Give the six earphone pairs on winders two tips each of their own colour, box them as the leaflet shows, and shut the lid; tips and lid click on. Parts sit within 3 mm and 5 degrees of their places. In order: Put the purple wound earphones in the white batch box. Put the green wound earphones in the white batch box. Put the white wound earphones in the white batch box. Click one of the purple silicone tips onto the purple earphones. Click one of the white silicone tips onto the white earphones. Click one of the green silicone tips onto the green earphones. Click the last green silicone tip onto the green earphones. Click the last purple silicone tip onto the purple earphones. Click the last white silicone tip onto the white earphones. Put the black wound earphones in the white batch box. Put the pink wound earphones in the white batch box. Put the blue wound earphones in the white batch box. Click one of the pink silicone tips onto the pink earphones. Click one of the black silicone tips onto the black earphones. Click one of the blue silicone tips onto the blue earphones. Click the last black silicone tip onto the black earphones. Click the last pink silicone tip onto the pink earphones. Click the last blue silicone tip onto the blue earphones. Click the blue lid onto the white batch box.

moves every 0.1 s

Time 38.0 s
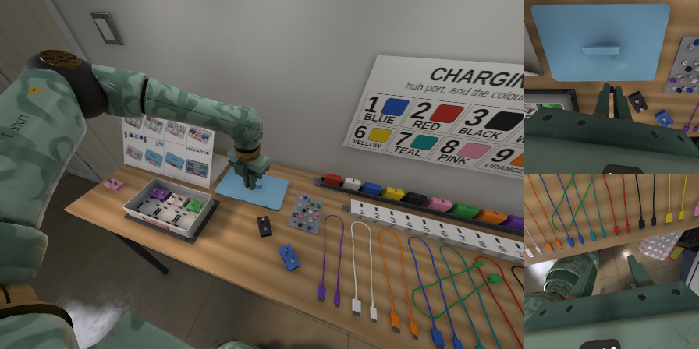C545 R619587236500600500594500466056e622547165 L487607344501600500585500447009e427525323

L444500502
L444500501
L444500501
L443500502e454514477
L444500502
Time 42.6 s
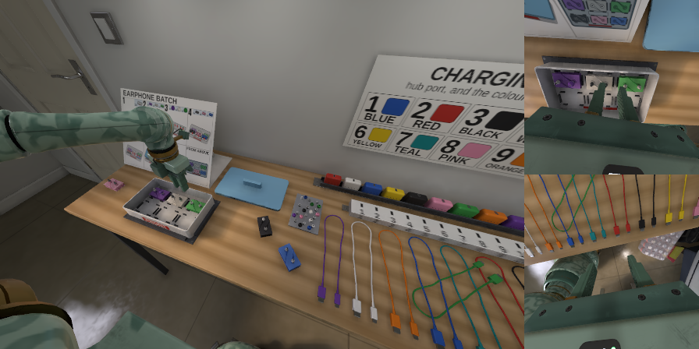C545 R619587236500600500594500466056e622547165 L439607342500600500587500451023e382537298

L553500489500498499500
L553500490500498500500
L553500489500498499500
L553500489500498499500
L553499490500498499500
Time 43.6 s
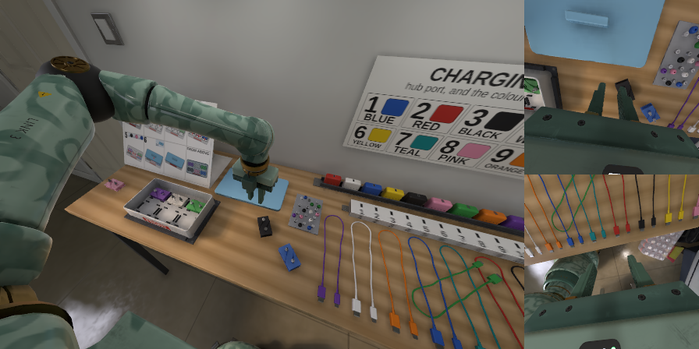C545 R619587237500600500594500466056e622547166 L498608331499600500591500459023e429527324

L552500490500498499500
L553500490500498499500
L554500490501498499500
L553501490501498499500
L549509491500498499500
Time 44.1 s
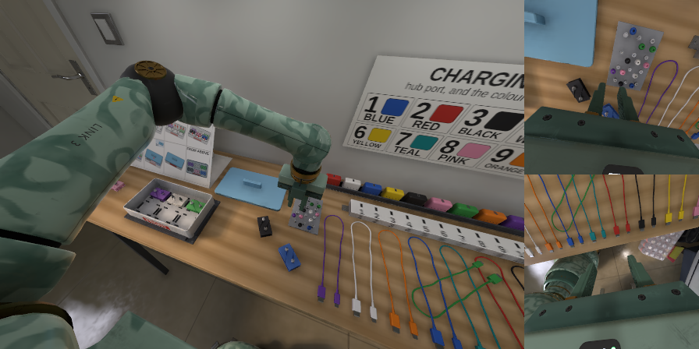C545 R619587237500600500594500466056e622547166 L527609325499600500593500463023e457528323

L544519492500498499500
L529523495501498499500
L513522498
L503514501
hold
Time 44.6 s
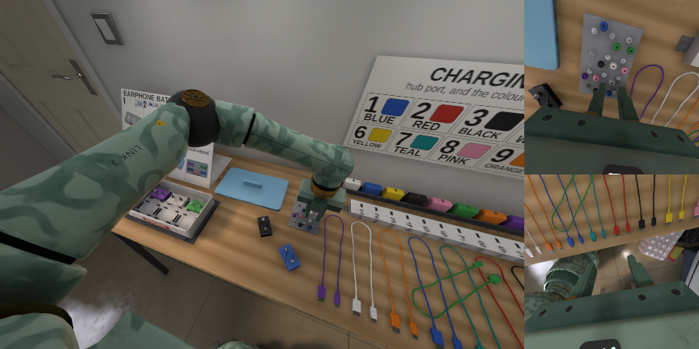C545 R619587237500600500594500466056e622547165 L538619324500600500594500465023e471537320

L500500500
hold
L500500500500500500496
L500504501
L500509500
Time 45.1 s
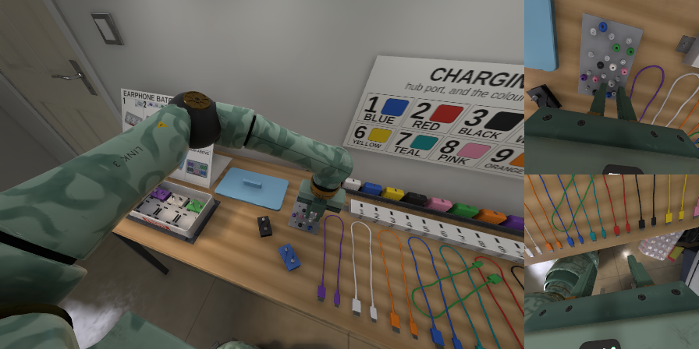C545 R619587237500600500594500466056e622547165 L538620324500600500594500465019e471538320

L499511500
L499510500
L500507500
L500505499
hold
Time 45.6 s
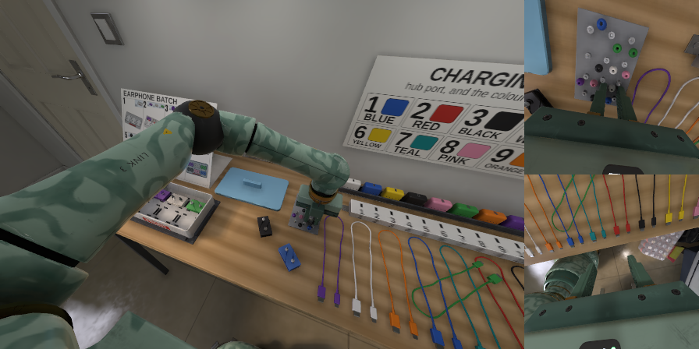C545 R619587237500600500594500466056e622547165 L538625324500600500594500465019e472541320

hold
hold
L500500500500500500488
hold
hold
hold
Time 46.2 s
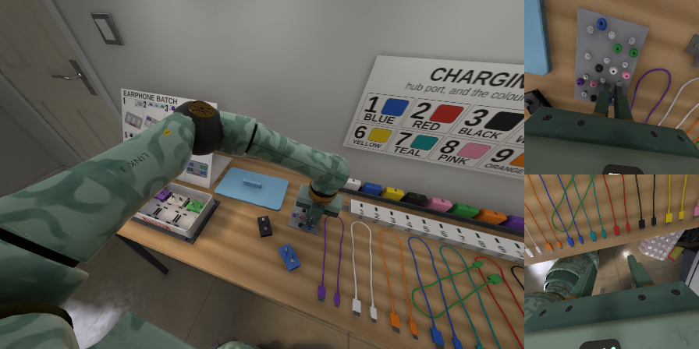C545 R619587237500600500594500466056e622547165 L538625324500600500594500465010e472541320

L500496500
L499487500
L496476501500499500497
L487466502
L475464504
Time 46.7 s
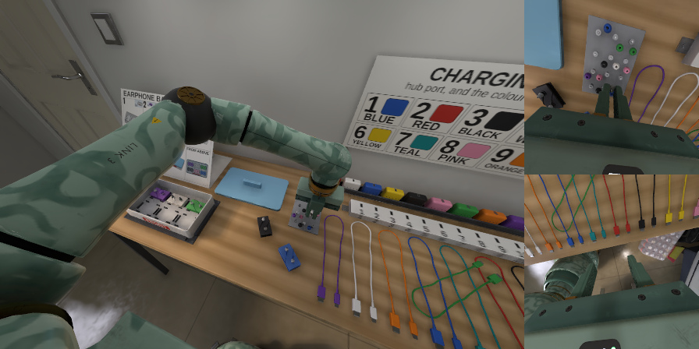C545 R619587237500600500594500466056e622547165 L535615324500600500594500466009e468535321

L461474506
L451486508
L448495509e450490506
L446499509e450493503
L446500508e450497500
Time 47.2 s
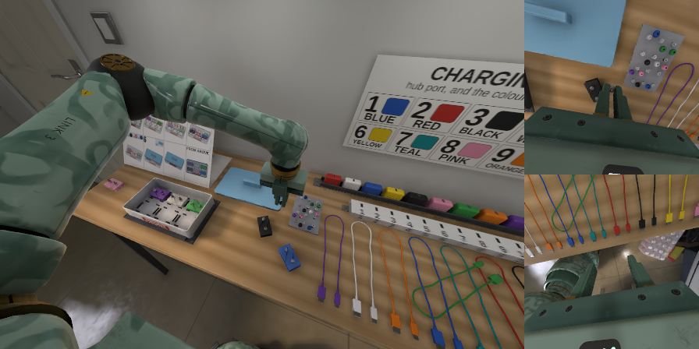C545 R619587236500600500594500466056e622547165 L510607328501600500594500466009e443526324

L446500509e449499496
L446500509e449499492
L446500508
L446501508
L446501509
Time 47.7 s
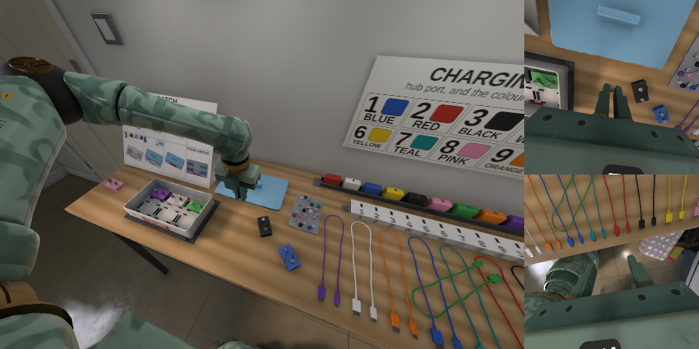C545 R619587237500600500594500466056e622547165 L481608333501600500594499465009e415527320

L446500509
L446500509
L446501509
L446501509
L445500509500499501500
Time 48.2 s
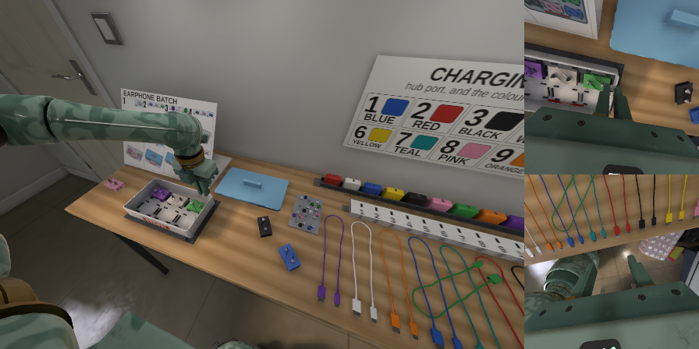C545 R619587236500600500594500466056e622547165 L452608338501600500594499465009e390532306

L445500509
L447501508
L452502507
L464502506
L477502504
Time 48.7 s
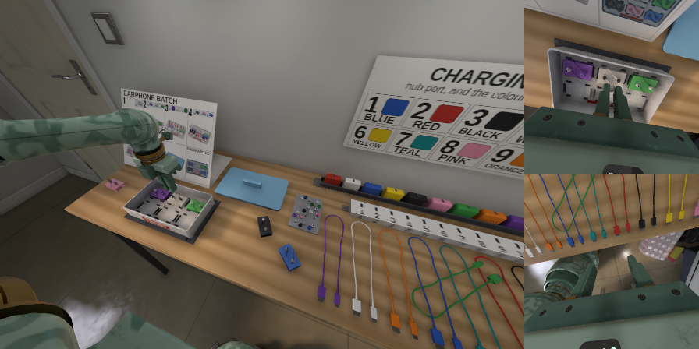C545 R619587237500600500594500466056e622547165 L426608342501600500594499466009e377538292

L490501501
hold
hold
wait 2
L500500500
L501500500
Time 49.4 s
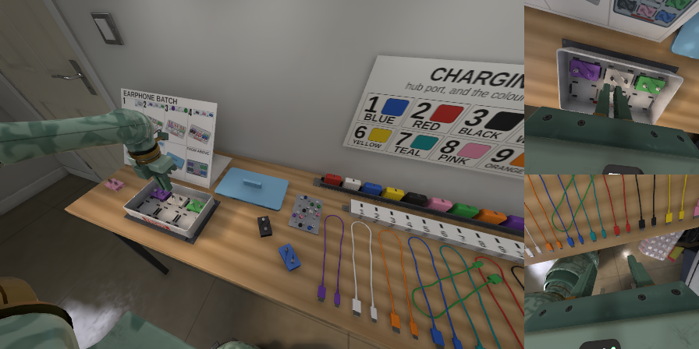C545 R619587237500600500594500466056e622547165 L424609343500600500594500466009e376539291

hold
hold
L500509500
L500517500
L499516500
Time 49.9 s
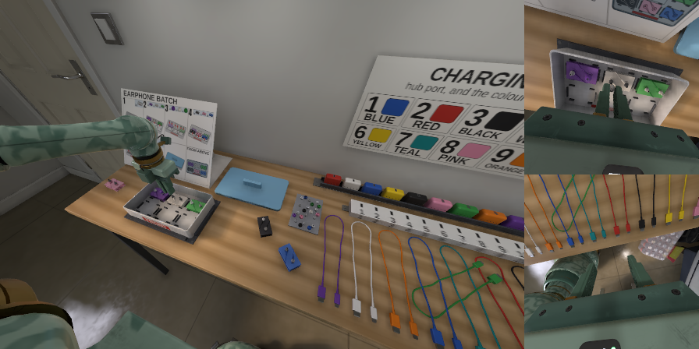C545 R619587236500600500594500466056e622547165 L424613343500600499594500466009e377539292

L499511499
L500508499
L500506500
L500504500
L500503500
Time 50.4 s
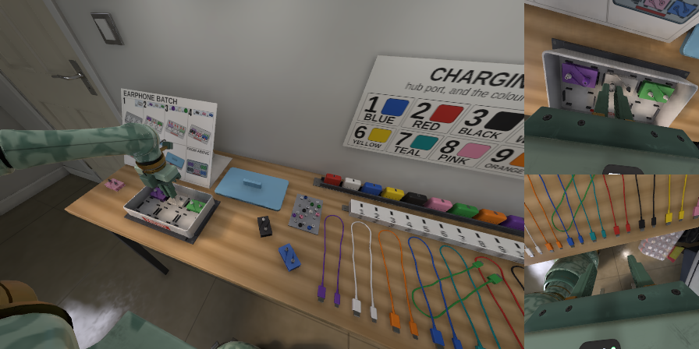C545 R619587237500600500594500466056e622547166 L424617343500600500594500466011e377540293

L500504500
L500505500
L500506500
L500505500
hold
hold
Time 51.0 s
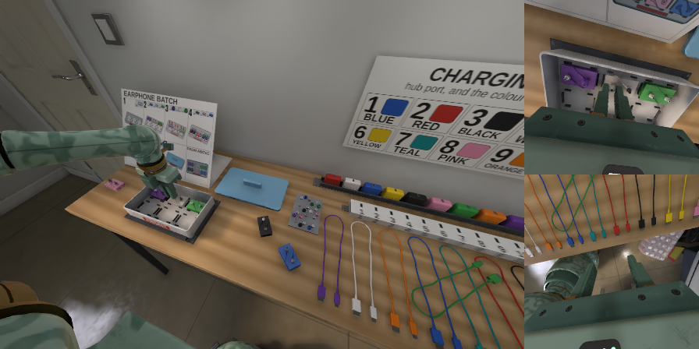C545 R619587237500600500594500466056e622547166 L424618343500600500594500466012e378540293

L500500500
hold
hold
hold
L500500500500500500510
L500500500500500500506
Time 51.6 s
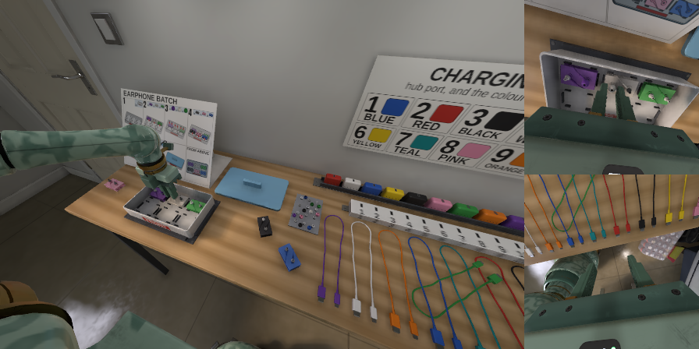C545 R619587236500600500594500466056e622547165 L424618343500600500594500466022e378540293

hold
hold
hold
L499494499
L500486499
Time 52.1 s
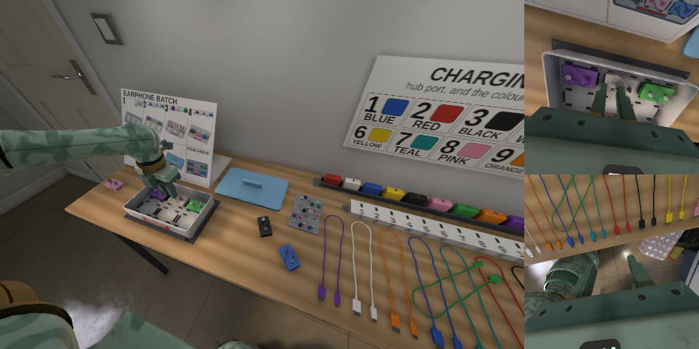C545 R619587236500600500594500466056e622547165 L424616343500600500594500466018e377540292

L512479499
L527475498
L540482498
L548491498500500500505
L552498497
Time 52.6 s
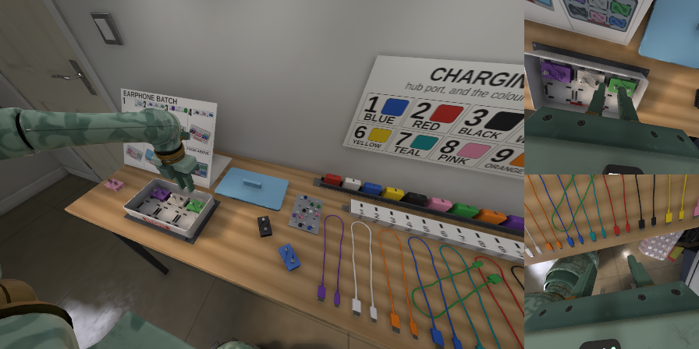C545 R619587237500600500594500466056e622547165 L443608342500600500594500466023e384536301

L553499497e536488532
L553500497e539487530
L553499497
L553499497
L553500497500501499500
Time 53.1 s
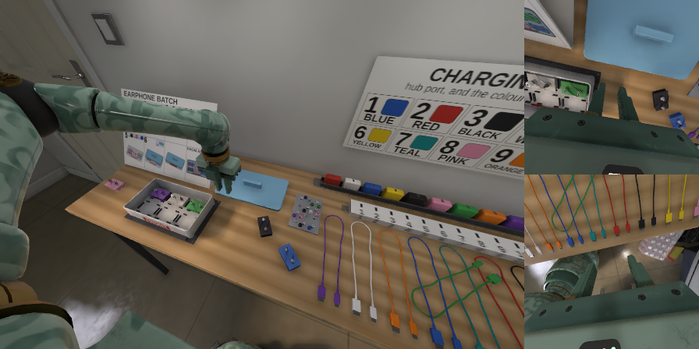C545 R619588237500600500594500466056e622547166 L473608341499600500594501466023e406531317

L553500497
L553500497
L553500497
L554499498
L553499498
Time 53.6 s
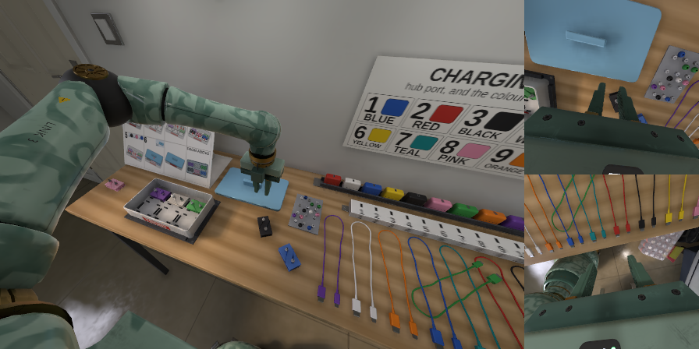C545 R619587237500600500594500466056e622547165 L502608339499600500594501466023e433530325

L552500498
L553500497
L553500497
L553500498
L552502498
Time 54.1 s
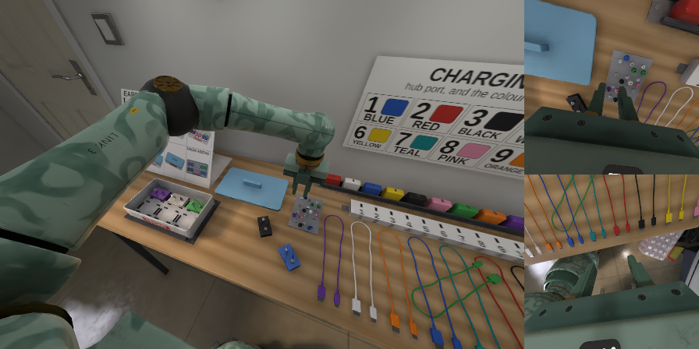C545 R619587237500600500594500466056e622547166 L532608338499600500594501466023e462533323

L549510498
L543519499
L528522500
L512521500
L503514501
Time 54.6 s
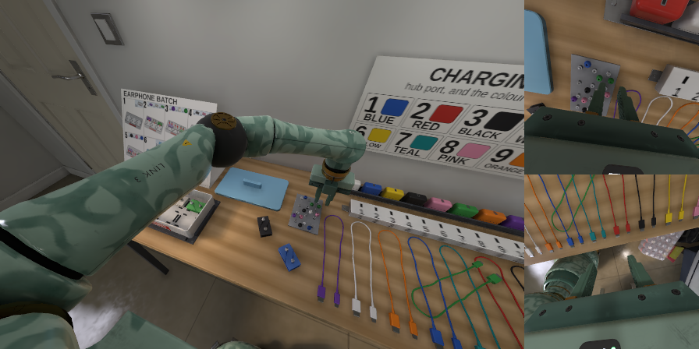C545 R619588237500600500594500466056e622547165 L548618337499600500594500465023e482544315

hold
hold
L499500501
hold
hold
hold
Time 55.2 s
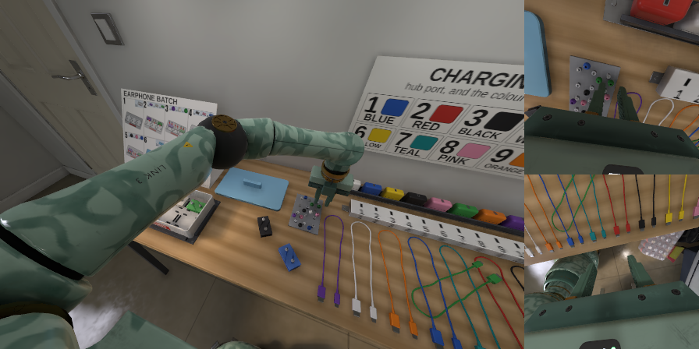C545 R619588237500600500594500466056e622547165 L548619337500600500594500465023e482545314

L499499501
hold
hold
hold
L499505499500502500493
L499510498500503500500
